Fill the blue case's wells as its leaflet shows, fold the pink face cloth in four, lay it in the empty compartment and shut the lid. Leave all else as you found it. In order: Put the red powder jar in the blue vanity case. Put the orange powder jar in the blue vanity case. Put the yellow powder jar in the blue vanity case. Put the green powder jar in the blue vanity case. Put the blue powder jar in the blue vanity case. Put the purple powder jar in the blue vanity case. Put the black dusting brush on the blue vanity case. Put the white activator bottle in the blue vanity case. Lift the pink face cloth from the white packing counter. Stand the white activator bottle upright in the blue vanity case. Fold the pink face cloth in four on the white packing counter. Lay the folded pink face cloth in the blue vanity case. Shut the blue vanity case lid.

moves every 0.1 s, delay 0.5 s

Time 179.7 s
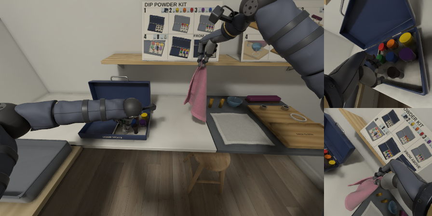C536 R543532375493599516462483591000t512540625i523548624m507552627r490543556l478542551e606532300 L453605355478597497552509415033t515477624i524429625m506429625r490460566l479461560e405546300 E496536

L520487503504511487500m500501500
L521487503504511486500e489500493
L522486502504511486500
L522485503504510486500
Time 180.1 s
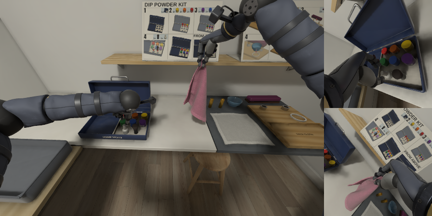C536 R543532375493599516462483591000t512540625i523548624m507552627r490543556l478542551e606532300 L455596356482598500548509413033t515477624i524429625m506429625r490460566l479461560e403543299 E496536

L522486503503510485500
L523485504502510485500
L523484504502510485500
L525484504501510485500t500499500i500501500
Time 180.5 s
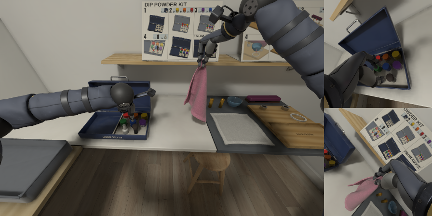C536 R543532375493599516462483591000t512540625i523548624m507552627r490543556l478542551e606533300 L466589358505600509534506406032t515476624i524430625m506430625r490460566l479461560e398544296 E496536

L526484505501510485500
L527484506500511485500t499500500e503507503
L526484506499511485500e505505504
L525484506499510485500m500501500
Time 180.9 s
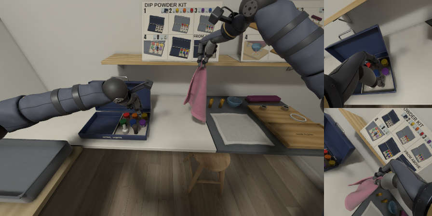C536 R543532375493599516462483591000t512540625i523548624m507552627r490543556l478542551e606533300 L477582359527596510520505402032t515476624i524430625m506430625r490460566l479461560e396547295 E496536

L525485505499510485500
L523486505499510486500
L518489504498508490500
L512493503498505493500
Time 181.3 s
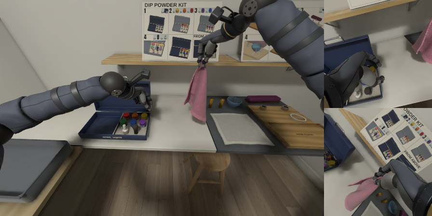C536 R543532375493599516462483591000t512540625i523548624m507552627r490543556l478542551e606533300 L489575362549587504505502400031t515476624i524431625m506430625r490460566l479461560e397549296 E496536

L506496501
L502499500
hold
hold
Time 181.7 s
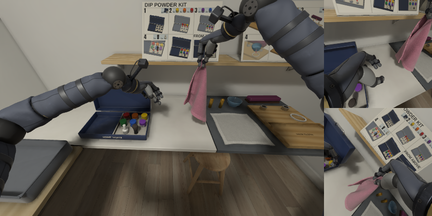C536 R543532375493599516462483591000t512540625i523548624m507552627r490543556l478542551e606533300 L500568364566575494491501400030t515476624i524431625m506431625r490460566l479461560e401553299 E496536

L503502500500497498500
L506503500501493497500t500499500
L509504500501488496500
L512505500501485494500
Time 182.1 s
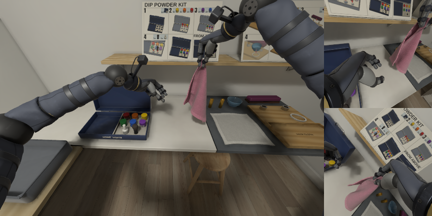C536 R543532375493599516462483591000t512540625i523548624m507552627r490543556l478542551e606533300 L502566364569572491488500401030t515476624i524431625m506431625r490460566l479461560e402554299 E496536

L514506500501484494500m500501500e507503505
L514506501502484494500t500499500m500499500
L514506501502484494500i500501500m500501500
L514506500502484494500m500500501
